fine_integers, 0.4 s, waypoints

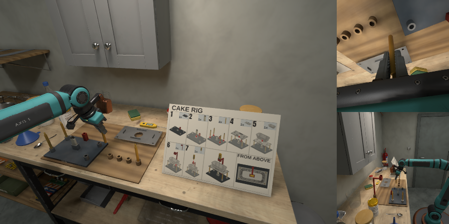R 518 -170 136, 31 -13 -94, 36 93 -1, 11. Base. Camera -114 -593 611, 86 14 -49, 14 -99 -5
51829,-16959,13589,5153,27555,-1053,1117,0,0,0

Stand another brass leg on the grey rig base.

54233,-11439,12019,5171,27469,-908,5,6,26,2
